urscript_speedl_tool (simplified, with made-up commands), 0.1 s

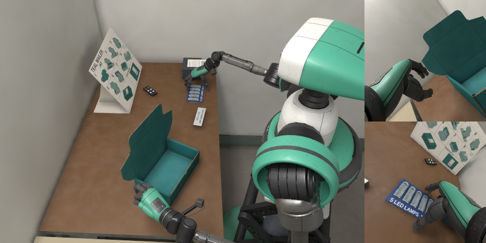R 64 996 1264, 0 100 0, -99 0 14, 96, tips 15 -10 124, 24 102 125, 6 104 125, -10 40 66, -22 39 59. L -150 889 527, -52 69 49, 52 72 -46, 39, tips 15 -20 124, 24 -74 125, 7 -74 126, -10 -40 66, -21 -39 60. Base. Camera 1028, -1 71 71, 100 2 0

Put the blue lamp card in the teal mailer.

right: speedl(in_tool([-0.016, 0.016, 0.025, 0.00, 0.00, 0.00]), a=5)
right: rq_move(0)
right: set_thumb([0.000, 0.000, 0.000])
right: set_index([0.000, 0.000, 0.000])
right: set_middle([0.000, 0.000, 0.000])
right: set_ring([0.000, 0.000, 0.000])
right: set_little([0.000, 0.000, 0.000])
left: speedl(in_tool([0.000, 0.000, 0.000, 0.00, 0.00, 0.00]), a=5)
left: rq_move(152)
left: set_thumb([0.000, 0.000, 0.000])
left: set_index([0.000, 0.000, 0.000])
left: set_middle([0.000, 0.000, 0.000])
left: set_ring([0.000, 0.000, 0.000])
left: set_little([0.000, 0.000, 0.000])
set_base([0.000, 0.000, 0.00])
